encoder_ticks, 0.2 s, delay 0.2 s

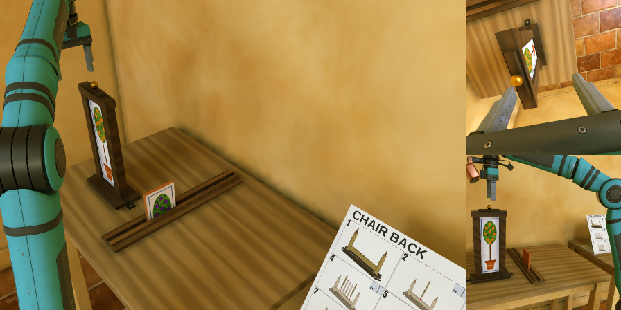R joints -63 13 63 0 103 -33, 387 627 433, 0 0 -100, -100 -9 0, 80. Camera 56 -557 911, 49 68 -55, 81 -59 0
1337,2198,2768,2047,3222,1673,80

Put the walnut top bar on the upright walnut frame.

1328,2191,2778,2048,3221,1682,80
